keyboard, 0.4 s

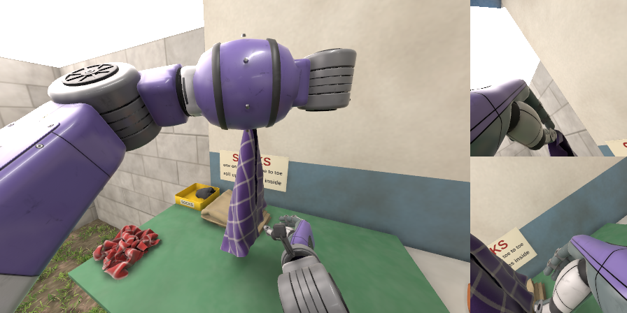R 112 292 366, -40 38 83, 89 -5 46, 40, tips 15 19 124, 21 74 125, 4 74 125, -13 75 122. L 56 -17 449, -30 57 76, 22 82 -53, 0, tips 14 -41 124, 16 -54 125, 6 -45 62, -10 -43 56. Base. Head 25 15. Camera 1336, 0 26 97, 100 0 0

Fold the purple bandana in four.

R> a4 r2 w2 k1 e3 j2 x1
